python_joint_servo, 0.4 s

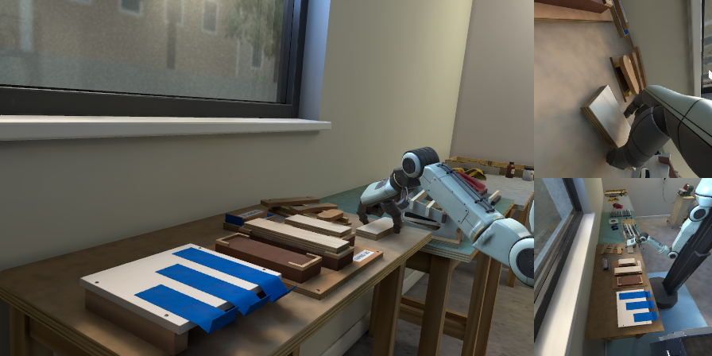R joints 25 -2 122 -13 -75 -32, 497 -265 -28, -7 -53 -85, 99 -11 0, 49, tips 20 10 149, 19 103 150, 8 52 89, -13 48 79. Torso joints 763. Base. Camera 162 986 304, 49 -85 -18, -86 -51 8
arm.servo_j([0.442, -0.026, 2.129, -0.221, -1.305, -0.553])
arm.gripper.move(0.049)
arm.move_thumb(0.020, 0.010, 0.149)
arm.move_index(0.019, 0.103, 0.150)
arm.move_middle(0.008, 0.052, 0.089)
arm.move_ring(-0.013, 0.048, 0.079)
torso.move(0.763)
base.move(0.000, 0.000, 0.000)

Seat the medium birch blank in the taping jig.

arm.gripper.move(0.041)
arm.move_thumb(0.020, 0.014, 0.149)
arm.move_index(0.019, 0.096, 0.150)
